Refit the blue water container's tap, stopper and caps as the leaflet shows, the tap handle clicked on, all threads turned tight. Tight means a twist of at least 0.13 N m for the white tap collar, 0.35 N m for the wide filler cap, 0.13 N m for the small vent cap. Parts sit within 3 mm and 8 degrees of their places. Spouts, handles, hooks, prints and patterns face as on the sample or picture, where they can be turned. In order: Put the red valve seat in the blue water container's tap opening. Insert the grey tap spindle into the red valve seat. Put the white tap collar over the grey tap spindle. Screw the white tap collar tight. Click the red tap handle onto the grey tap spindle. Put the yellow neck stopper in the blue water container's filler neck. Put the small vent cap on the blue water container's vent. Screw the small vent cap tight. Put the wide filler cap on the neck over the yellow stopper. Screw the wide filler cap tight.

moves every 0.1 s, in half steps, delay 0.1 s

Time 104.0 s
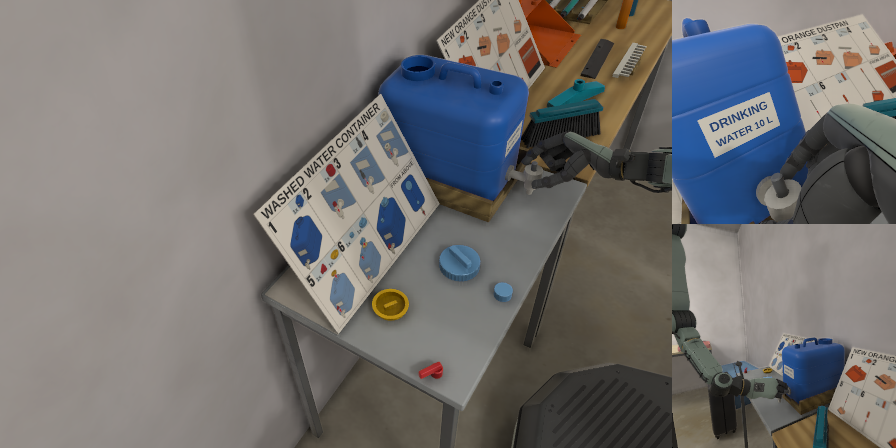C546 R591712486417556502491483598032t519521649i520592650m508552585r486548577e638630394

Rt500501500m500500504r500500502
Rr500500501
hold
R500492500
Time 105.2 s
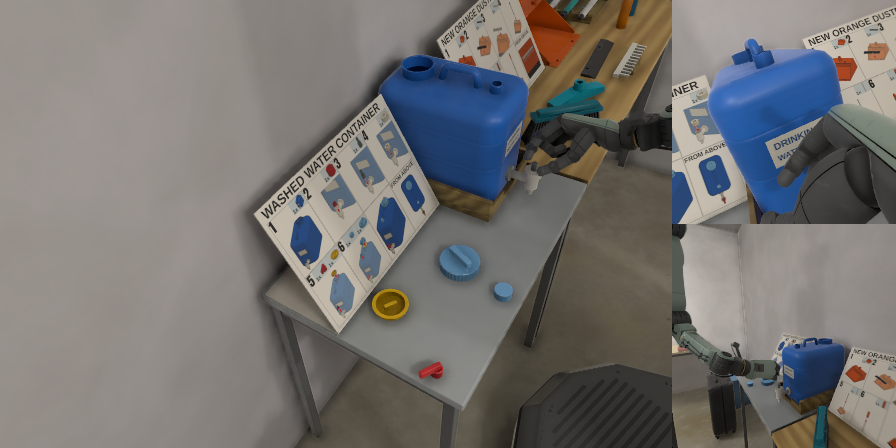C546 R586695470426559468459498591010t520535647i521577649m508552588r486548578e638630384

R436512423484456480500t501507499i501493499m500500499r500500499
R432518425488462477500t500499500i500500501m500500501r501500500
R434520433492468478500t500503500i500497500m500500501r501500500
R435520439496474479500t499497501i499504501r500500501
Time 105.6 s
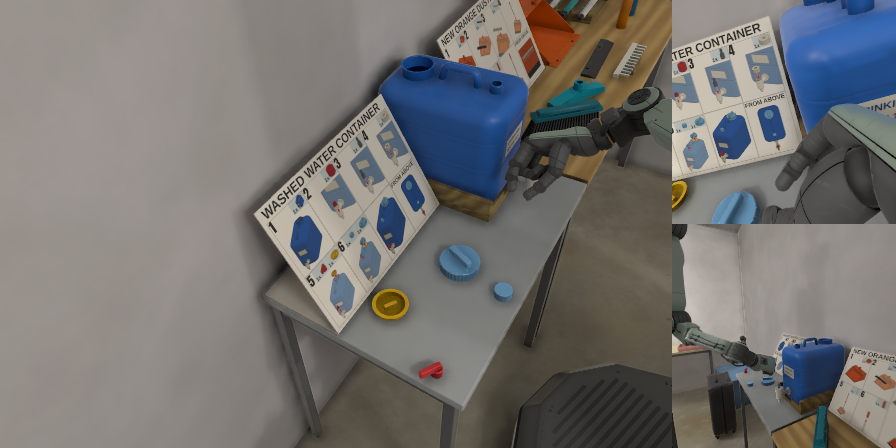C546 R574698455447564445437513577010t520535648i521577650m508552589r487548579e639630385

R436516444501478478500
R438516444504482478500
R438516446506484479500t500499500
R440514445508486481500
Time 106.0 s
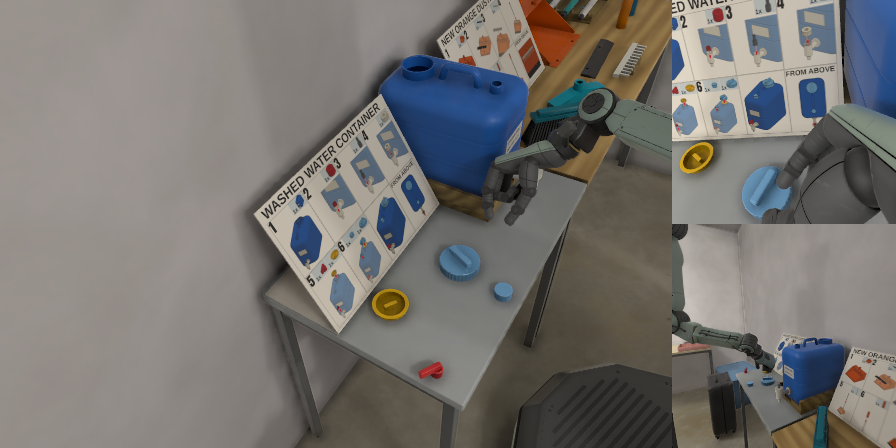C546 R560703441470574439429526566012t520534648i520579650m508552590r487548579e642630387

R444510445512490482500
R446510444514492482500
R449510442515492485500
R453508443517494487500
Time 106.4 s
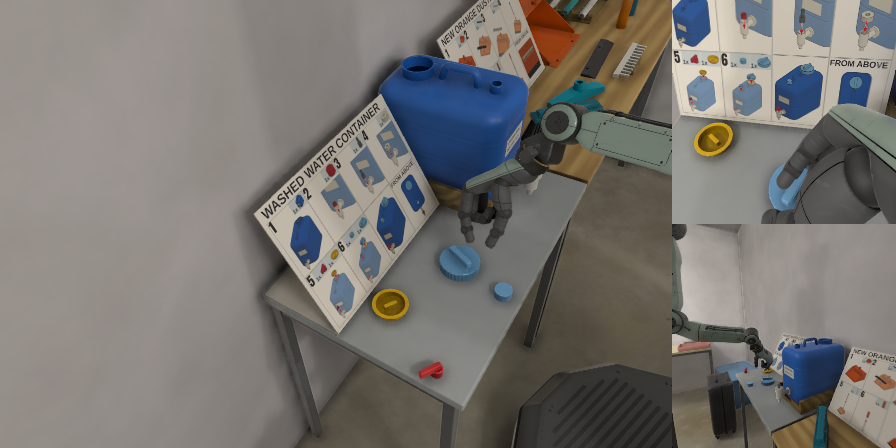C546 R550705431484581444428529563012t520534648i520579650m508552590r487548579e643630388

R458506444517498487500
R463506443517500487500
R465504444519502488500
R467504444520502490500
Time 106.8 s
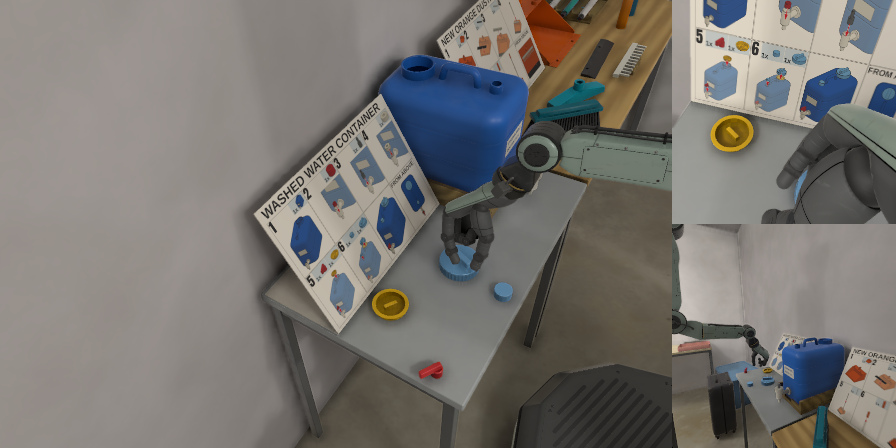C546 R542707419494589456431528566012t520534648i520579650m508552590r487548579e644630390

R469502442520504490500
R471502441520506490500
R471502441520506490500
R474504439520508490500
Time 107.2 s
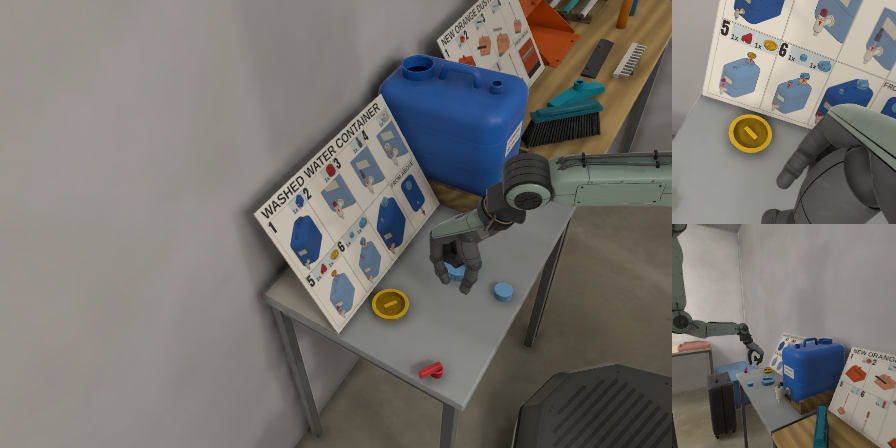C546 R535708407501596471435522573012t520534648i520579650m508552590r487548579e642630392

R474504437523510488500
R473506435525510487500
R470508428528512485500
R472510429526514483500
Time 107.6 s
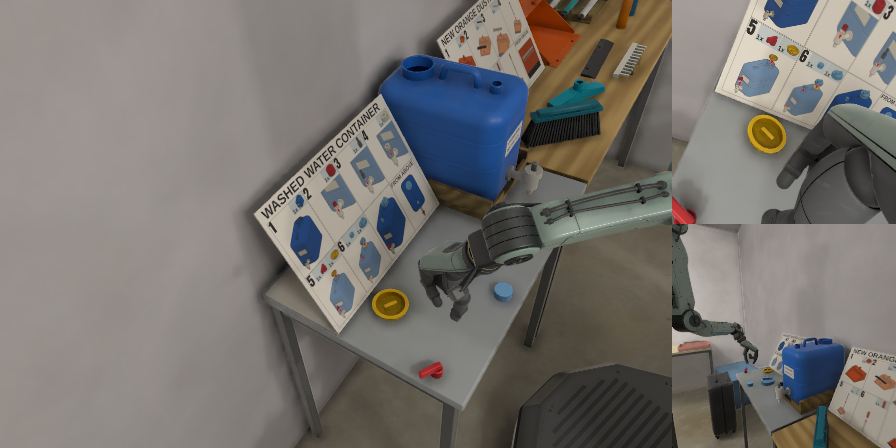C546 R529709393508599490443513581012t520534648i520579650m508552590r487548579e631630392

R477510436524514484500
R481512445521514488500
R487518456517512489500
R489522465512510490500
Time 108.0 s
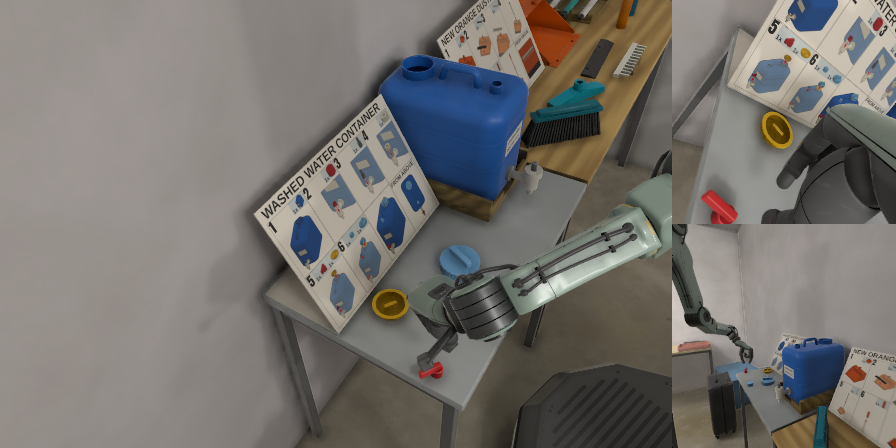C546 R525712381518598507453503588012t520534648i520579650m508552590r487548579e610626382

R491524476508506491500
R495526487
R499522496500502498500
hold
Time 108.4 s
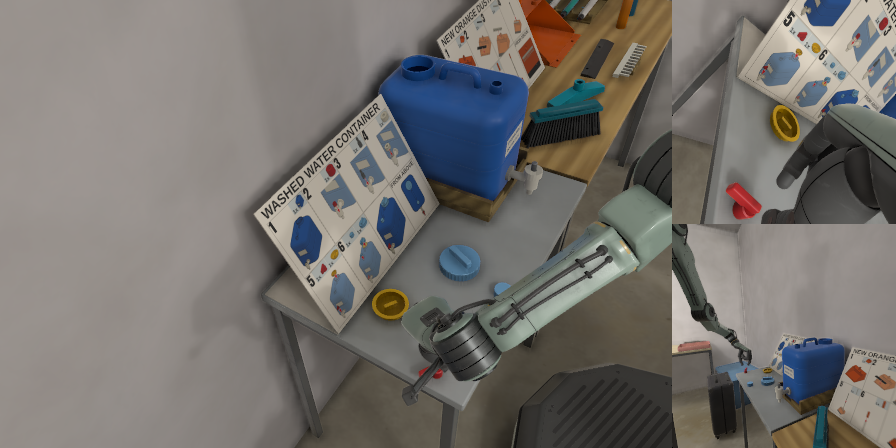C546 R523717376524597511457500590012t520534648i520579650m508552590r487548579e597619375

hold
hold
hold
hold
R500502500
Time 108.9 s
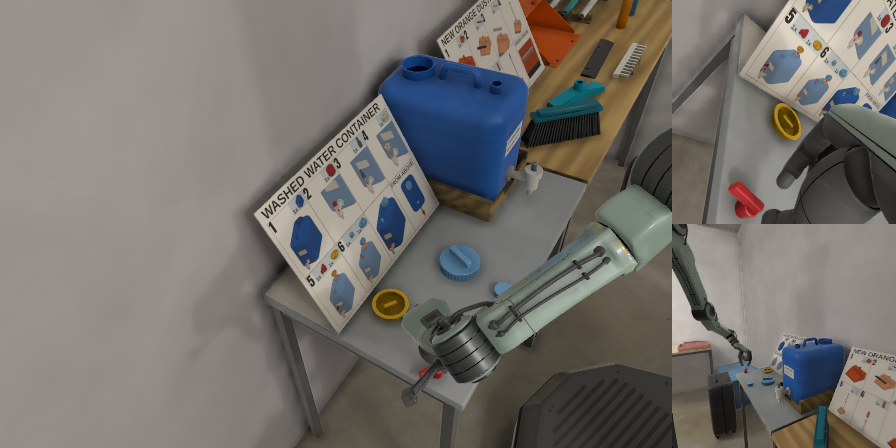C546 R523718376524597511457500590012t520534648i520579650m508552590r487548579e595618374

hold
R500502500
hold
hold
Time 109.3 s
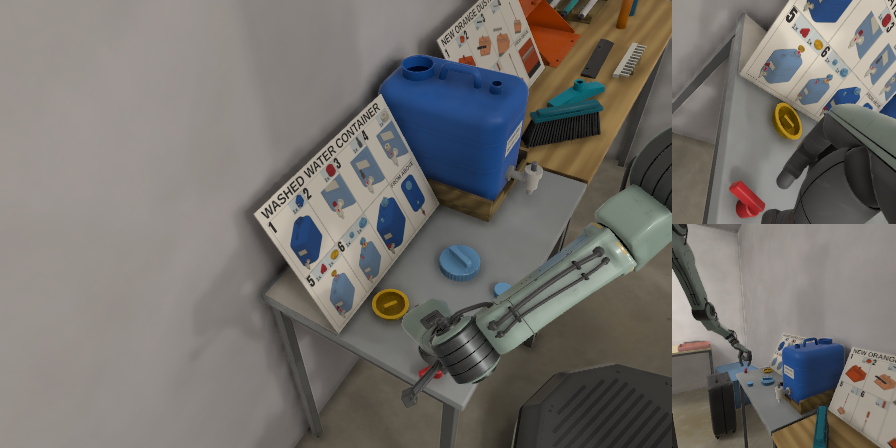C546 R523718376524597511457500590012t520534648i520579650m508552590r487548579e595618374

hold
R500510500
R502520500
R500524500
R500526500t500501500i500498500
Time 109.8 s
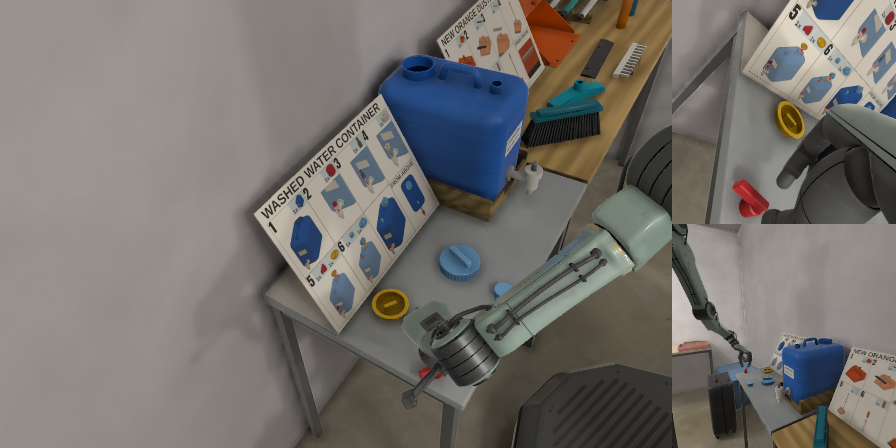C546 R523721376524597511457500590012t520534648i520579650m508552590r487548579e593617373

R500522500502500502500t500504500i501495500
R500518502i501494500
R500510500t500504500i501494500
Rt500503500i500495500
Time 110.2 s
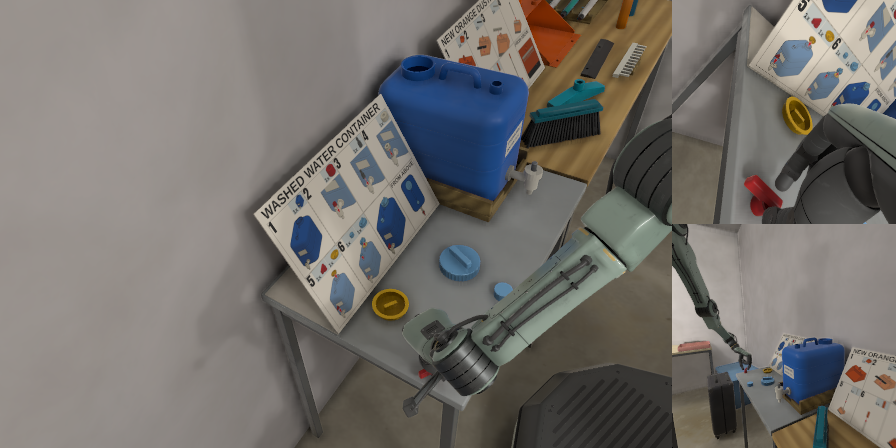C546 R523726376523597512457499590006t520537648i521574650m508552590r487548579e586613370

Rt500503500i500495500
Rt500503500i501494500
Rt500504500i501494500
Rt499500500i500498500
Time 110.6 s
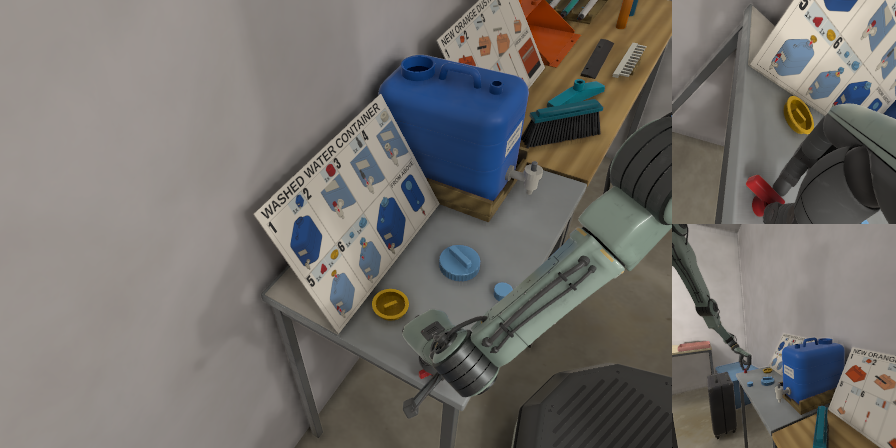C546 R523726376523597512457499590001t520540649i522568651m508552590r487548579e586613370

Rt500504499i501495498m500500499r500500499
Rt501509497i502490496m500500496r500500497
Rt501513496i502488495r500500496
R500488500m500500496
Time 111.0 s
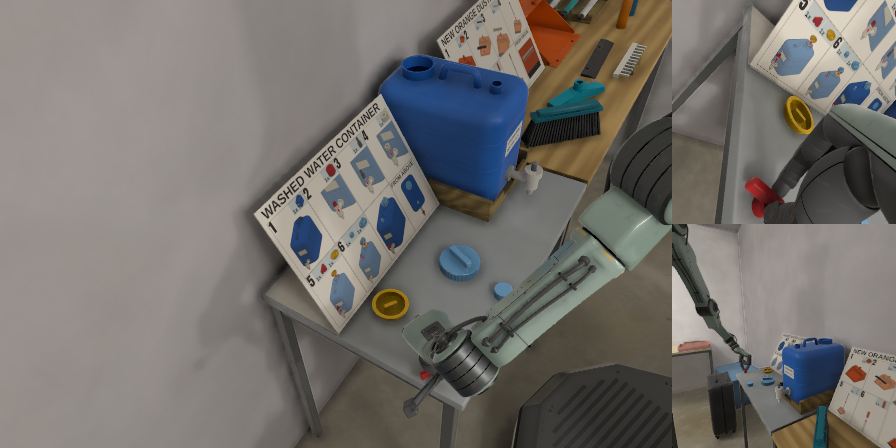C546 R523726376523597512457499590000t520541648i522566650m508552588r487548578e586613370

R500476502t502512497i502488496m500500496r500500497
R501466504498498500500m500500496r500500497
R505460507498496500500m500500496r500500497
R507458514498494500500m500500496r500501497
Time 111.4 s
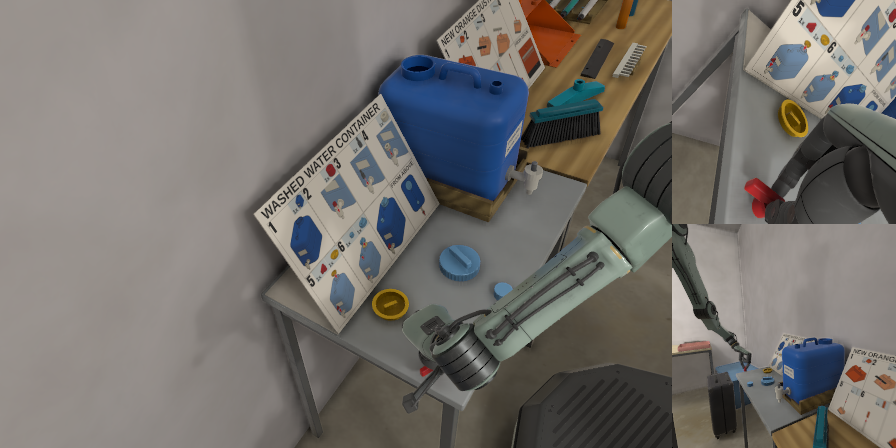C546 R524720377523597511456500590000t519542648i523566650m508552582r487549573e596619375

R508460520496492499500
R511462525494488501500t502512496m500500497r500501497
R515462534494484501500
R520462543492482498500m500501498r500501497
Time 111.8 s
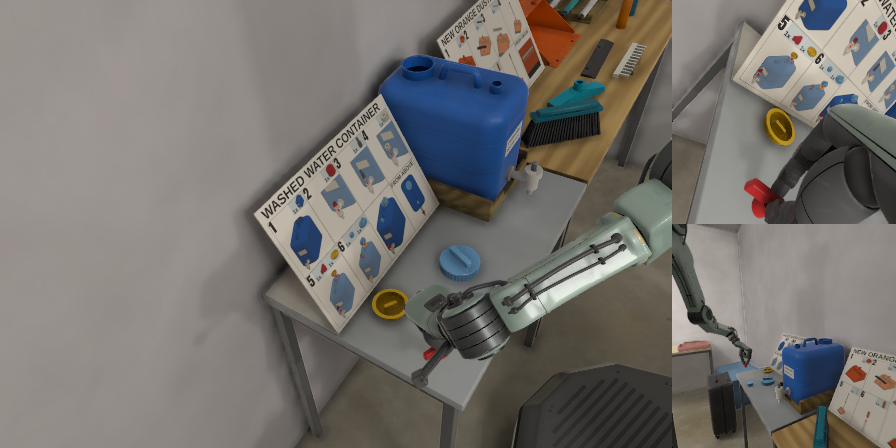C546 R525712380522597509451503587000t519542648i523566650m508552579r487550570e606624380

R524462550492478498500
R529464559490472500500
R532466564488470500500
R531468566488470498500
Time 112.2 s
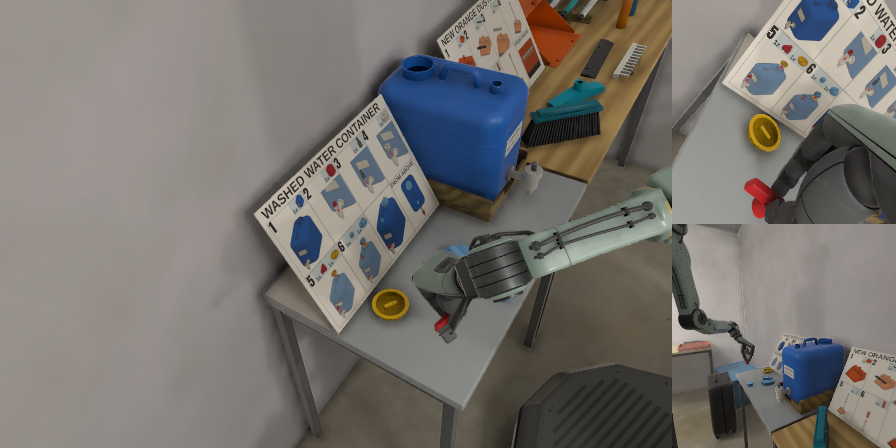C546 R530704391521598506437509577000t519542648i523566650m508553577r487551568e623629389

R531472566491470496500
R532476564493472496500
R531480559493472496500t503512497m500501499r500501500
R531482559493472496500
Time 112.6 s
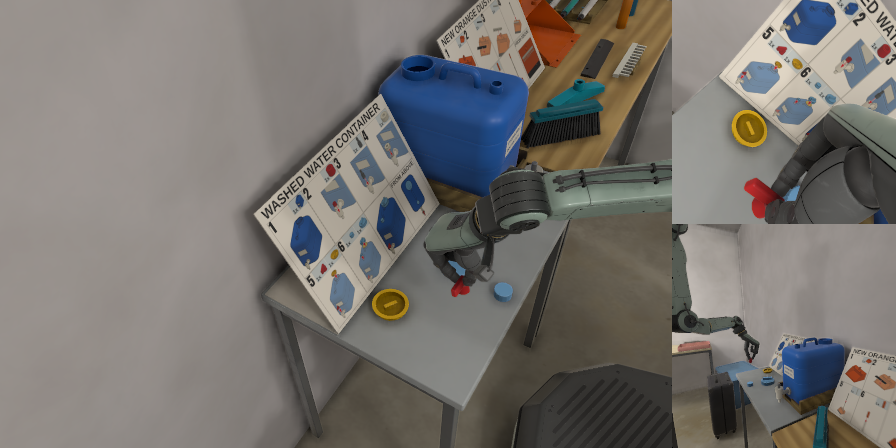C546 R538698405522597503421516560000t519542648i523566650m508553577r487551568e637630393

R531482558493474496500
R531484558495474497500
R531486556497474495500
R531484556497474495500
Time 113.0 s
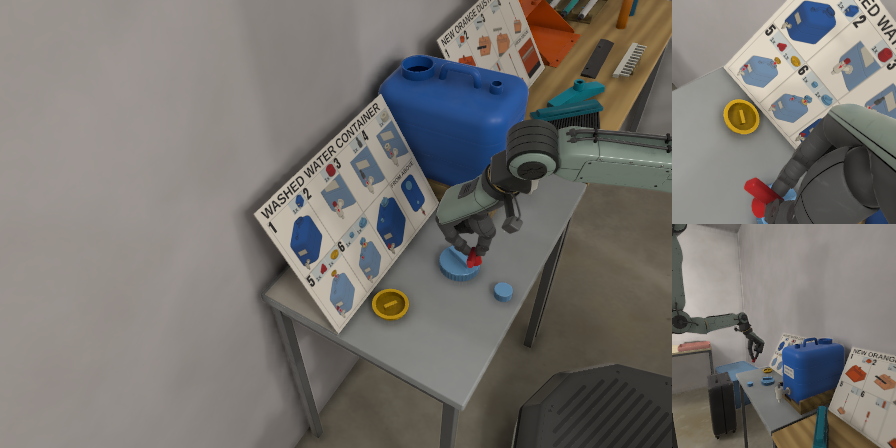C546 R545694418524597502411521541000t520542648i523566650m508554576r487551567e644630392

R533484556497472495500
R537486557498472498500
R540488555498472498500
R542488556500472498500
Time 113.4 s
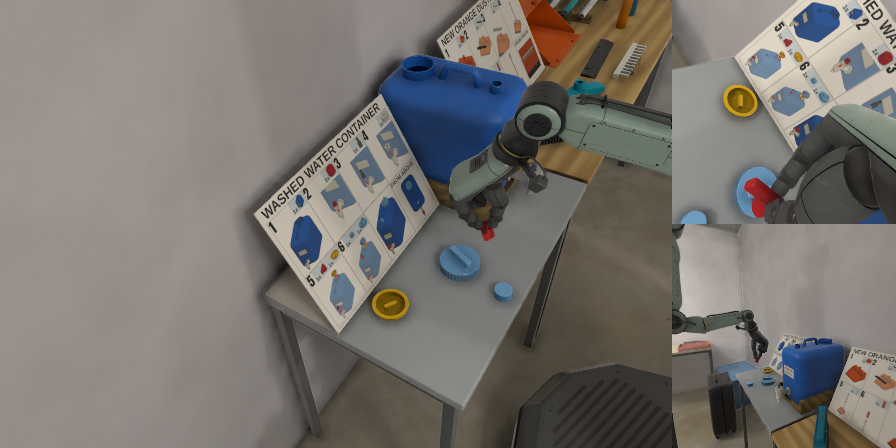C546 R552690430526597504405524521000t520542648i523566650m508554576r487551567e645630390

R541486558502472500500t504512496
R543488556502470500500
R546490554504470501500
R550490553504472503500
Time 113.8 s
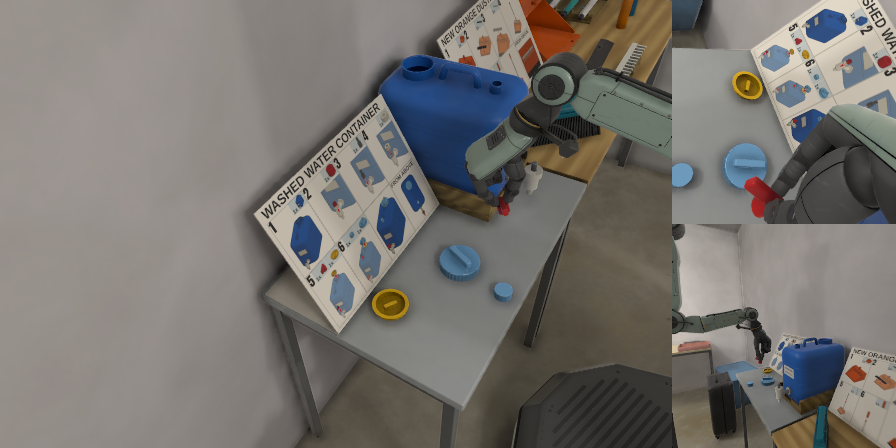C546 R562687443524597510403524500000t520542648i523566650m508554576r487551567e644630388

R553492552503472507500
R553492552504472509500
R553494552506472509500
R555496552506472509500
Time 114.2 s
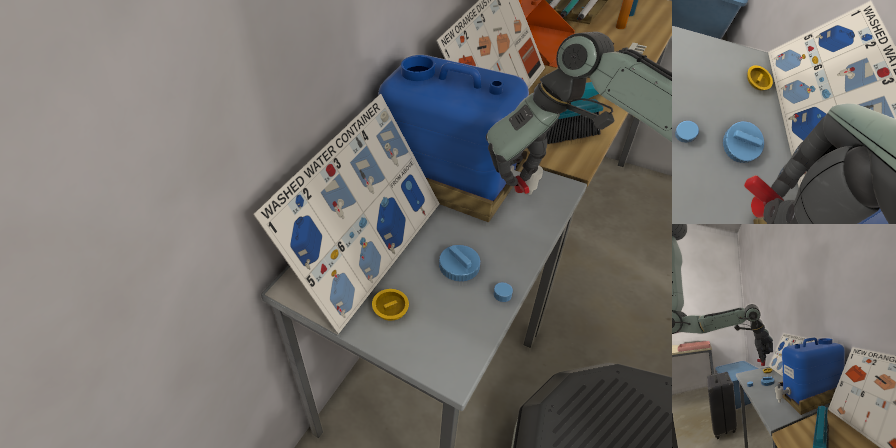C546 R574685456513598518404517477000t521542648i523566650m508554576r487551567e642630387

R556498555504472511500
R555500558503472515500
R553506568503472517500
R549514580501472516500
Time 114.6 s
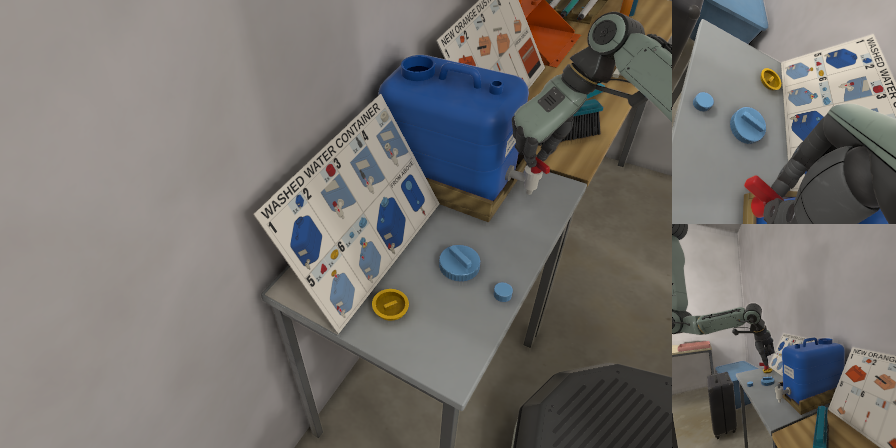C546 R584685467500598522409509459000t521542648i523566650m508554576r487551567e639630391

R537524579499476514500
R519534567498484510500
R505536544497490504500
R500532518500496500500
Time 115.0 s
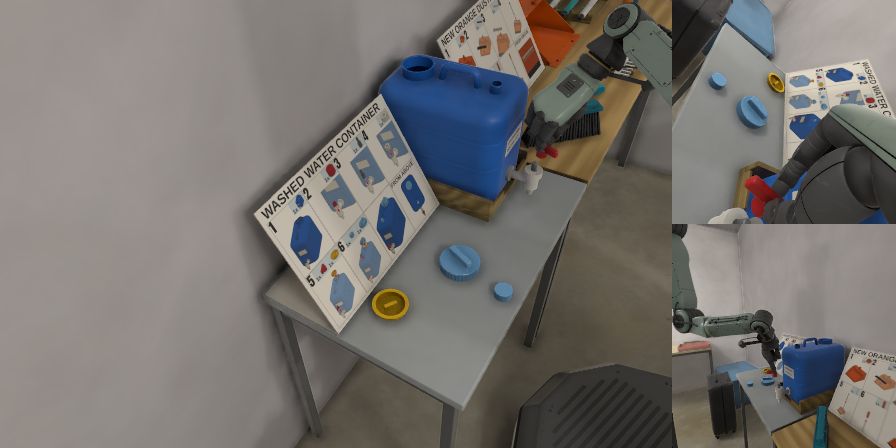C546 R592690483484597520417498444000t521542648i523566650m508554576r487551567e636629408

R500522502
hold
hold
hold
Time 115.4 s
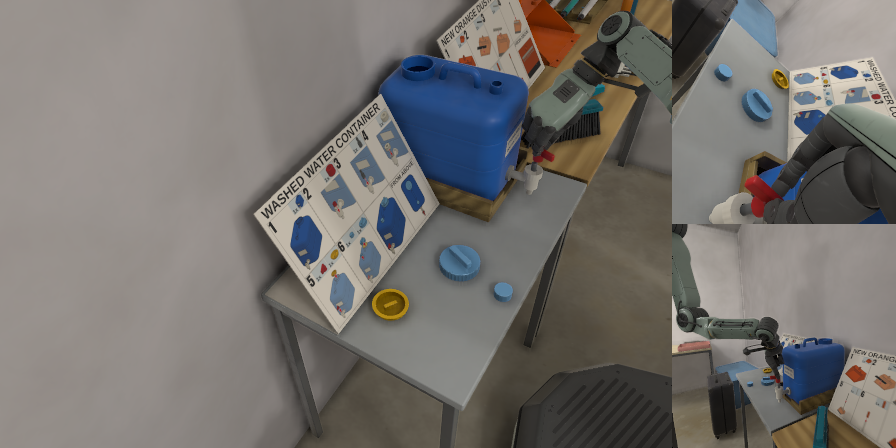C546 R592695485483597519418498443000t521542648i523566650m508554576r487551567e636628412

hold
R497506504498500502500
R495512503495500503500
R495514503
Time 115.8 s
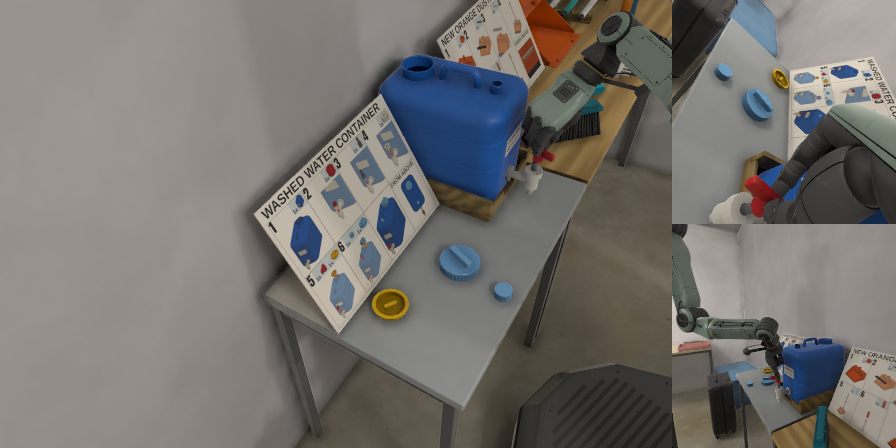C546 R592695486483597519418497443000t521542648i523566650m508554576r487551567e635628413

R498512502
R500510500
R500512500
R500512500
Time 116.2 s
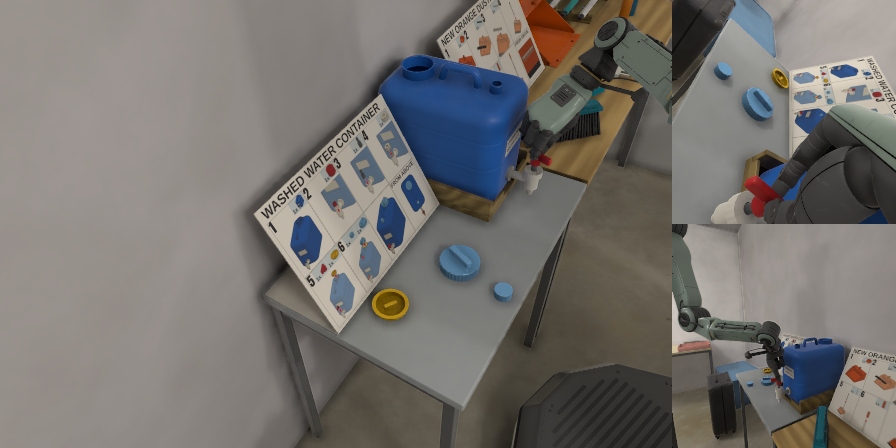C546 R591699486482597517418495443000t521542648i523566650m508554576r487551567e635628414

R500510500
hold
hold
hold
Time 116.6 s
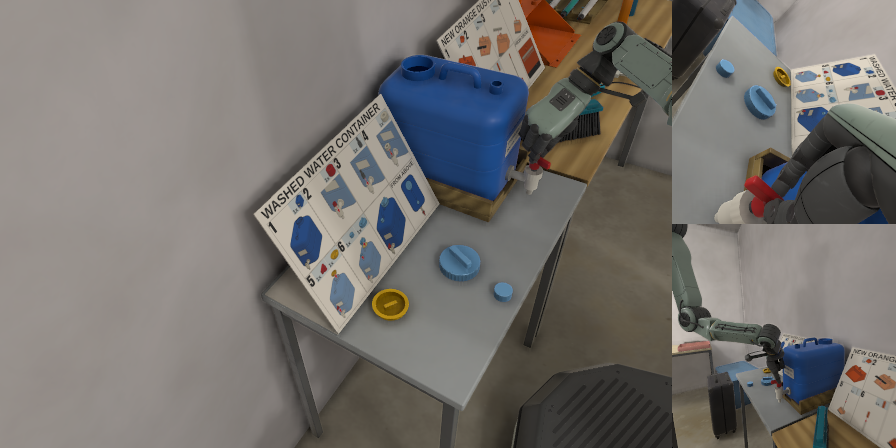C546 R591700486482597517418495443000t521542648i523566650m508554576r487551567e635628415

hold
R500500500496500497500
R498500502491500492500
R497498505485500485500
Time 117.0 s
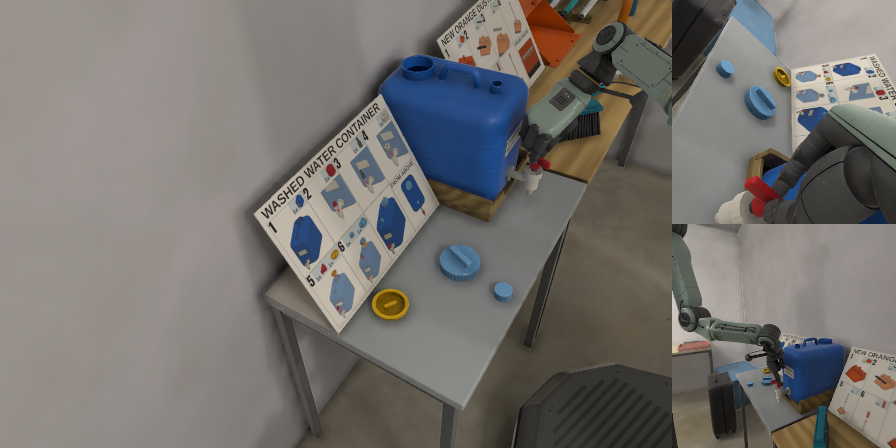C546 R591700486483597517418495443000t521542648i523566650m508554576r487551567e635627415

R495498505482500480500
R497500504485498483500
R498500502488498487500
R500502502490500490500
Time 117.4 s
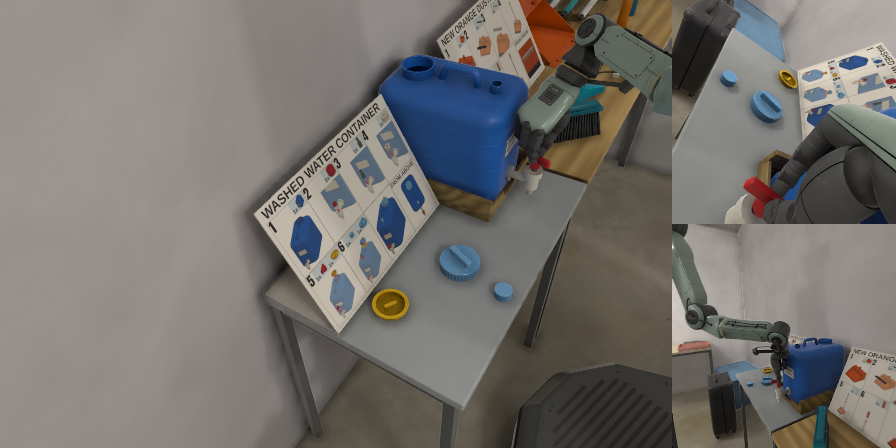C546 R591700486495600505418499443000t521542648i523566650m508554576r487551567e632625423

R500506502489502492500
R497510504493500494500
R497516504495500495500
R497522504
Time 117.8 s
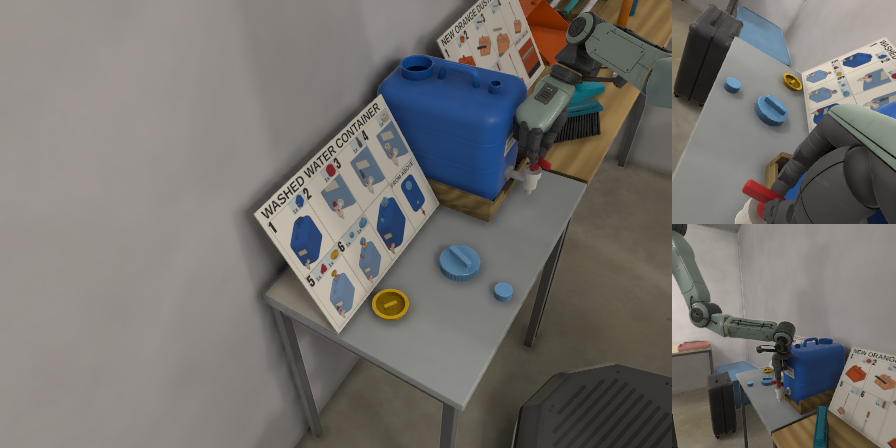C546 R591701486499600499418499442000t521542648i523566650m508554576r487552568e631624427

R497526504t500511497i502487495
R497526504
R498524502
R498514502497502493500
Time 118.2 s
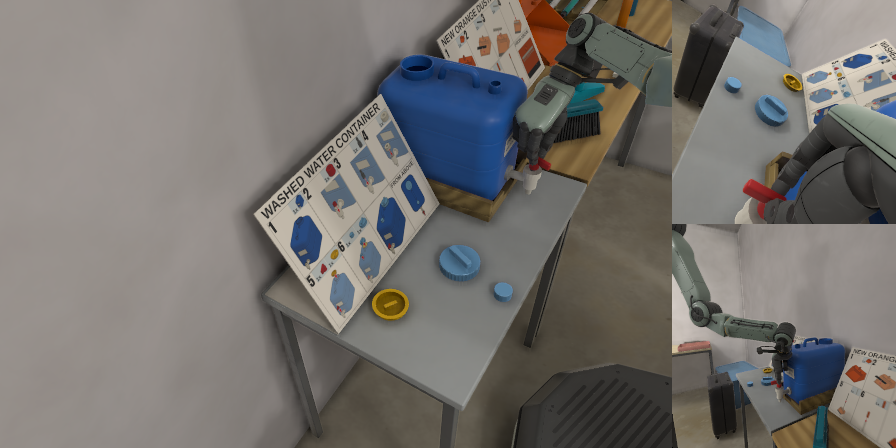C546 R591701486499600499419499442000t521542648i523566650m508554576r487552568e631623428

R498504502
R498498502502502498500
R498496500508500502500
R500496498507496504500
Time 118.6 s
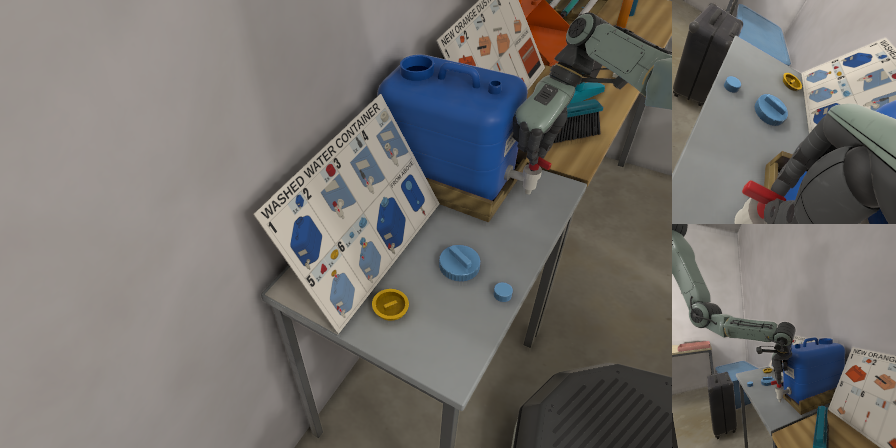C546 R591701486498600502418499443000t520542648i523566650m508554576r487552568e631625425

R502496498509490506500t501510497i501489496
R505498497514482511500
R505500495519474516500t501511497
R505500495521472519500
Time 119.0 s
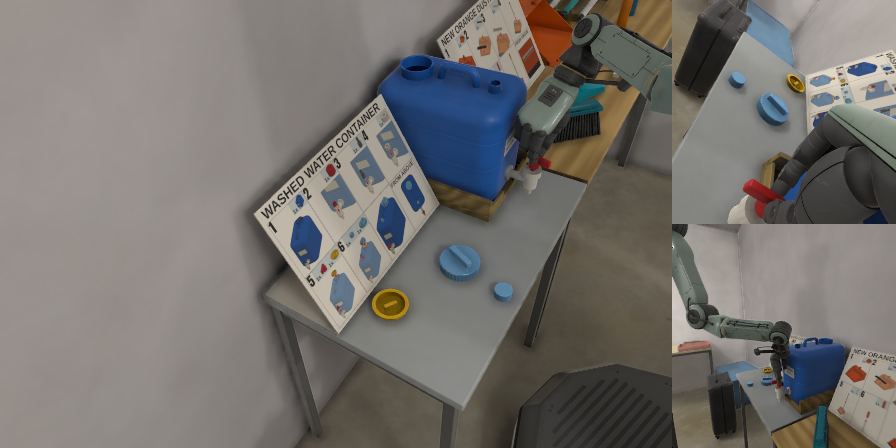C546 R591701486492599509423500436000t520542649i522566650m508554576r487552568e632625423

R507500497520472521500i502488496
R505502497515478515500
R502500498508486510500t501512496
R502498500503494505500
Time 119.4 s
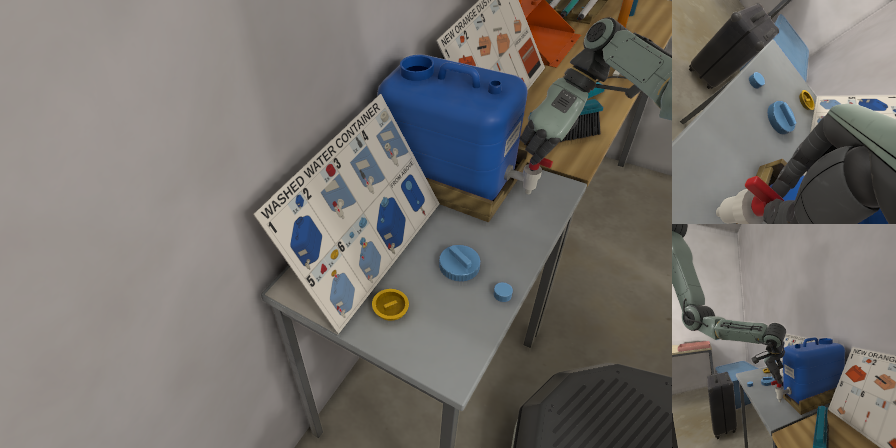C546 R591701486476595519437500422000t520542649i523566650m508554576r487552568e634626419

R502496500
R500494500
hold
R500498500
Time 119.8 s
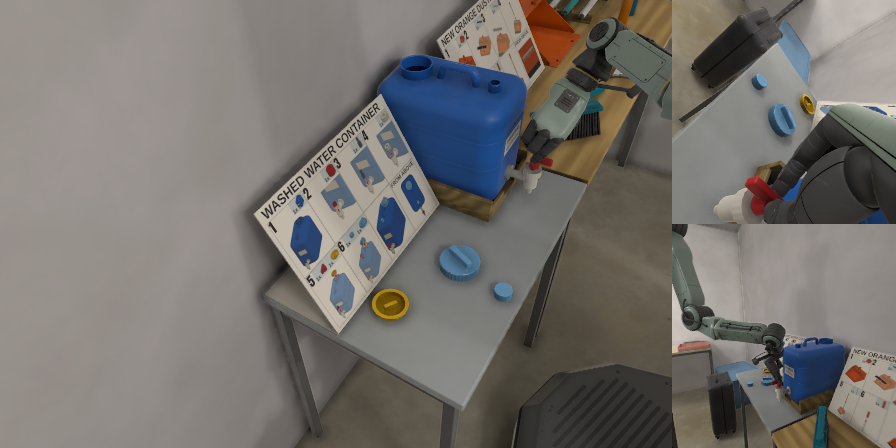C546 R591700486473594520439500420000t520542648i523566650m508554576r487552568e634627419

hold
hold
R500502500
R500506500502500502500t500509497i501491497
Rt500503499i500497499
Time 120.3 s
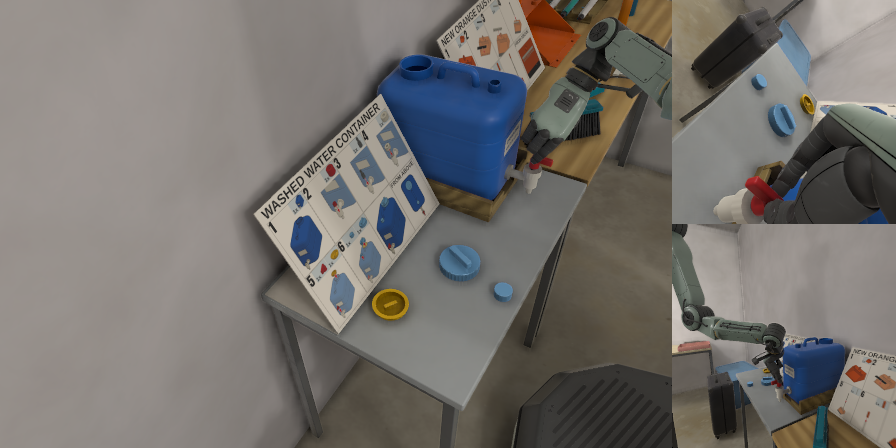C546 R591700486473594520439500420000t520542648i523566650m508554576r487552568e634626419

Rt500499500i500501500
hold
Ri500501500
Rt500499500i500501500
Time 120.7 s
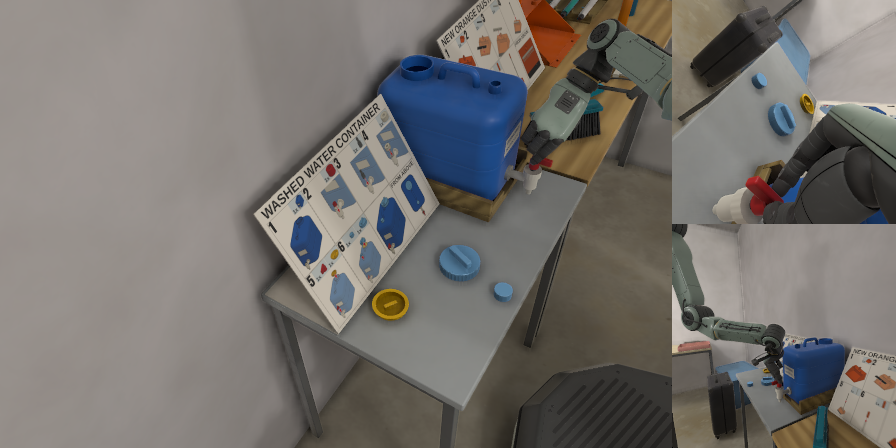C546 R591701486473594521439500420002t520540649i522567650m508554576r487552568e634627419

Rt500497500i500503500
Rt500493500i499509500m500498503r500499503
Rm500499504r500497507
Rt500497500m500499509r500497508
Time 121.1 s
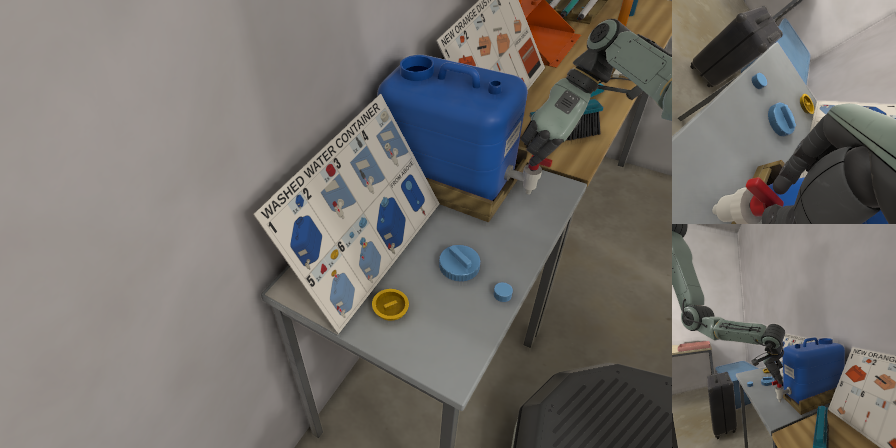C546 R591701486473594521439500420009t520535649i522573650m508553578r487551569e634627419

Rt500501500i499502500m500501506r500499507
Rm500500503r500500505
Rm500500503
Rm500500503r500500502
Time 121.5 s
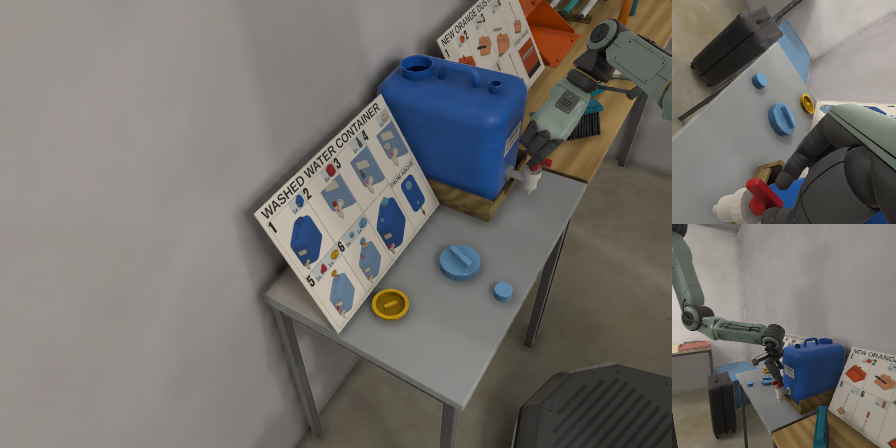C546 R591701486473594521439500420011t520535649i521577650m508553584r487549578e634627419

R500498500
R500486500m500500503
R500474500
R500470500
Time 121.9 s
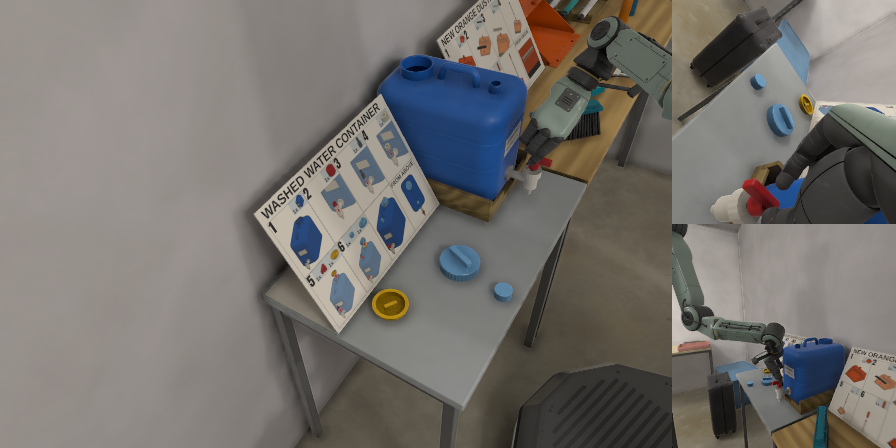C546 R591698486473594521440500420011t520535649i521577650m508553588r487549580e634627418

R500472500
R500482500
hold
hold
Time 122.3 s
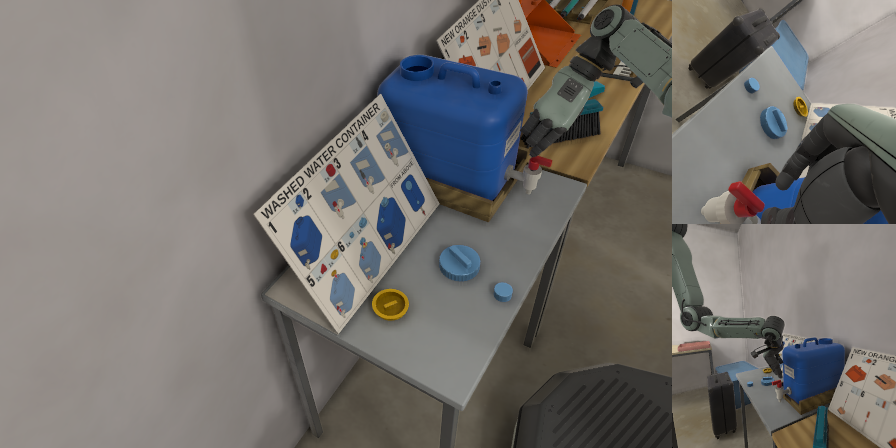C546 R591694486473594521439500420011t520535649i521577650m508553589r487549580e635627417

hold
R498488498t499501500i500499500
R495474493500498500500t500503499i501495499
R483462474502490500500t500501500i500499500
R465460450502482502500
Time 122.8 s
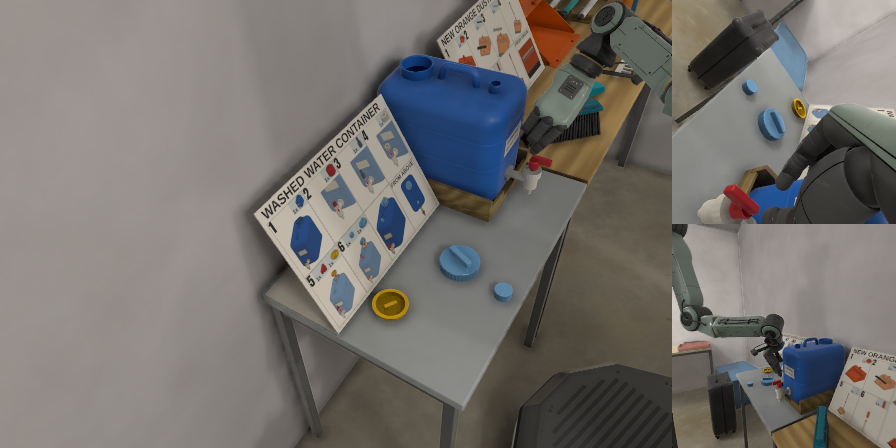C546 R590690485472594520441500419007t520537648i521574650m508553589r487549580e634627415

R445470431501476504500
R429484420503470505500
R419494420501468504500
R412500422499468504500
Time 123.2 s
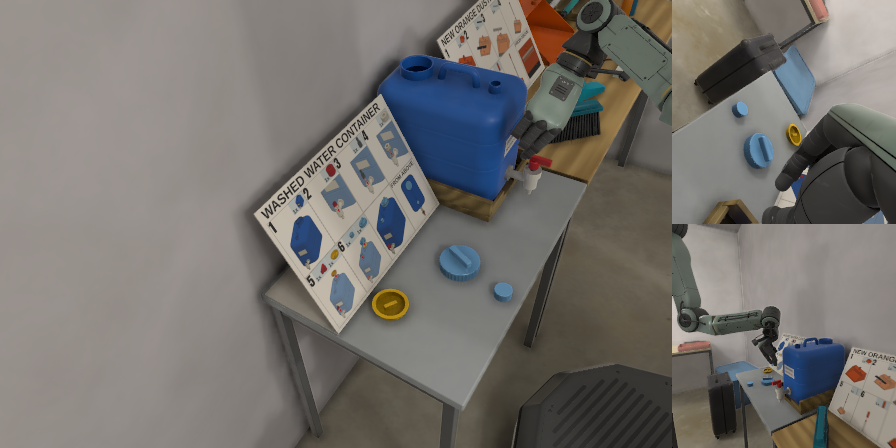C546 R579684471467593517455501411009t520536649i521576650m508553589r487549580e633629409

R412504424499468504500
R411506426499468504500
R408508430499470504500
R408508430499470504500
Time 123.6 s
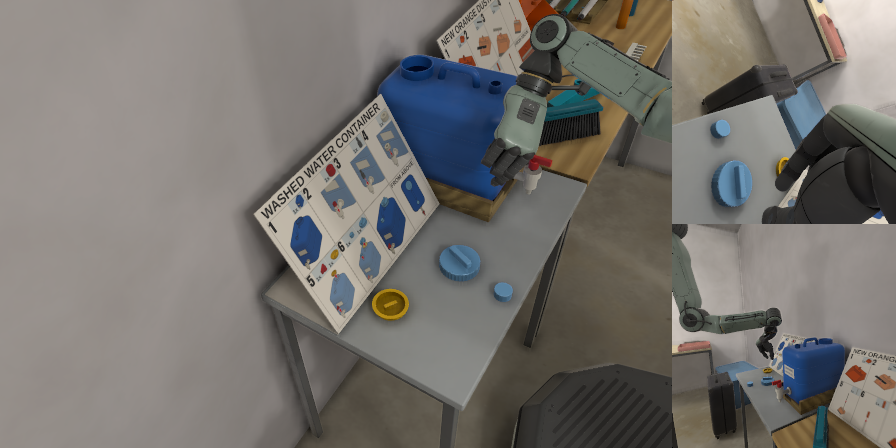C546 R557685452462592508480501402009t520536649i521576650m508553589r487549580e627628408

R408510430499468504500
R406510431499468504500
R404510431497470504500
R404512433497470504500
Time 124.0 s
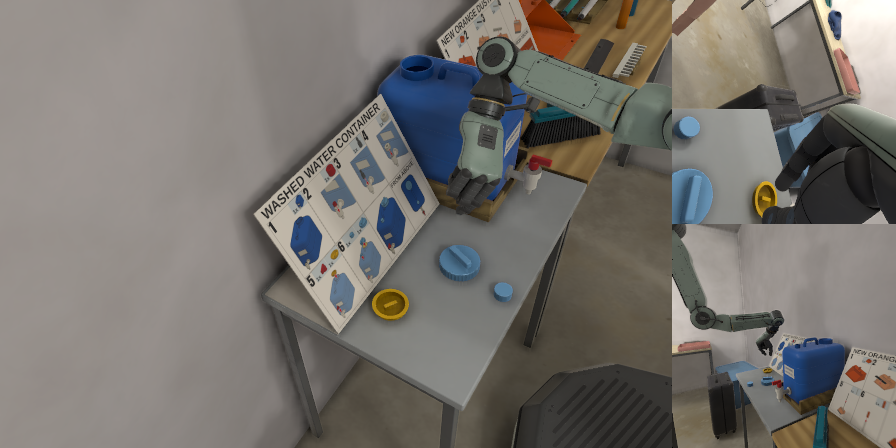C546 R539687438460592501501501400009t520536649i521576650m508553589r487549580e619627410

R406512433497470504500
R408512434499470504500
R415512439499472504500
R427510448498478502500
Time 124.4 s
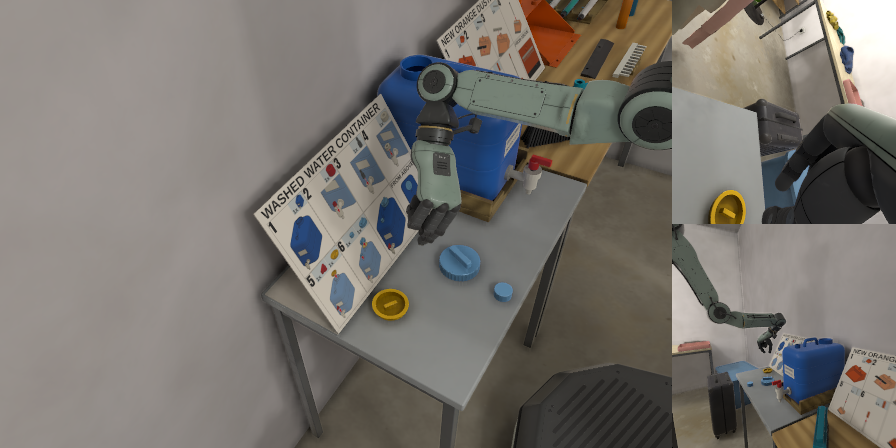C546 R516690421460591489527500404009t520536649i521576650m508553589r487549580e597619415

R448508465498484502500
R469506481500490502500
R487504493
hold
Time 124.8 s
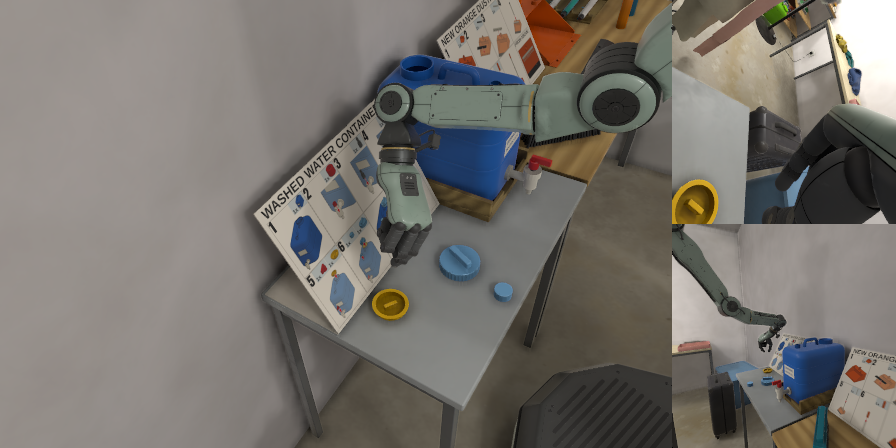C546 R506692414461591485537500407009t520536649i521576650m508553589r487549580e588613416

hold
R500500500
hold
R498508500e498506500
